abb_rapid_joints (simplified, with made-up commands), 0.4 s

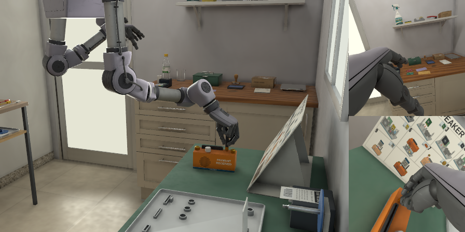R joints -6 2 83 -31 -56 64, 415 -356 106, 0 1 -100, 64 -77 -1, 4, tips 15 38 124, 21 56 124, 5 57 125, -12 43 56, -28 40 51. L joints -15 9 140 -18 -62 56, 438 333 452, 62 -12 -77, -64 -66 -41, 96, tips 15 13 123, 26 -106 124, 5 -107 125, -16 -106 122, -40 -102 103. Torso joints 711. Base. Camera -487 -1280 550, 56 79 -26, 81 -58 -1
T_ROB_R: MoveAbsJ [-5.9,1.8,82.9,-31.2,-56.1,63.5], v10, fine, tool0;
T_ROB_R: g_MoveTo 3.8;
T_ROB_R: Set_thumb [15.3,37.7,123.7];
T_ROB_R: Set_index [21.2,56.0,124.2];
T_ROB_R: Set_middle [5.0,57.1,124.5];
T_ROB_R: Set_ring [-11.7,42.6,56.0];
T_ROB_R: Set_little [-27.7,39.9,50.9];
T_ROB_L: MoveAbsJ [-14.5,8.6,140.0,-18.0,-62.1,56.2], v10, fine, tool0;
T_ROB_L: g_MoveTo 96.0;
T_ROB_L: Set_thumb [15.2,12.5,122.8];
T_ROB_L: Set_index [26.0,-105.8,124.3];
T_ROB_L: Set_middle [5.0,-106.6,124.9];
T_ROB_L: Set_ring [-16.1,-106.4,121.7];
T_ROB_L: Set_little [-39.7,-102.1,103.2];
Set_torso [710.9];
Set_base [0.0,0.0,0.0];

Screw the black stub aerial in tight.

T_ROB_R: MoveAbsJ [8.0,-2.4,66.0,-39.1,-83.6,107.5], v200, fine, tool0;
T_ROB_R: g_MoveTo 0.0;
T_ROB_R: Set_thumb [17.1,55.4,116.7];
T_ROB_R: Set_index [20.3,48.2,121.1];
T_ROB_R: Set_middle [5.0,48.3,120.5];
T_ROB_R: Set_ring [-11.6,42.1,56.1];
T_ROB_R: Set_little [-27.5,40.0,50.8];
T_ROB_L: MoveAbsJ [-14.6,8.7,140.1,-17.8,-62.2,56.1], v10, fine, tool0;
T_ROB_L: Set_thumb [14.5,12.5,123.0];
T_ROB_L: Set_index [26.0,-105.1,124.2];
Set_base [0.0,0.1,0.0];
